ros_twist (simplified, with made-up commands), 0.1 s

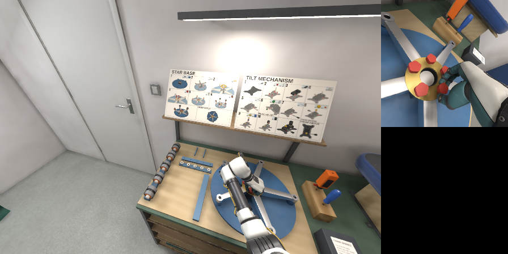R 393 -434 110, 1 0 -100, -41 -91 -1, 20, tips 14 29 124, 24 64 125, 7 64 125, -10 43 56, -22 41 51. Base. Head -13 35. Camera 78 -23 817, 80 -18 -58, -22 -98 0

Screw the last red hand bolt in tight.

twist: {linear: {x: 0.000, y: 0.000, z: 0.000}, angular: {x: -0.01, y: -0.02, z: 0.62}}
gripper: {position: 0.022}
thumb: {thumb_x: -0.003, thumb_y: -0.051, thumb_z: 0.010}
index: {index_x: 0.006, index_y: 0.031, index_z: 0.005}
middle: {middle_x: 0.000, middle_y: 0.022, middle_z: 0.007}
ring: {ring_x: 0.000, ring_y: 0.000, ring_z: 0.000}
little: {little_x: 0.000, little_y: 0.000, little_z: 0.000}
cmd_vel: {linear: {x: 0.000, y: 0.000}, angular: {z: 0.00}}
head: {pan: 0.00, tilt: 0.00}
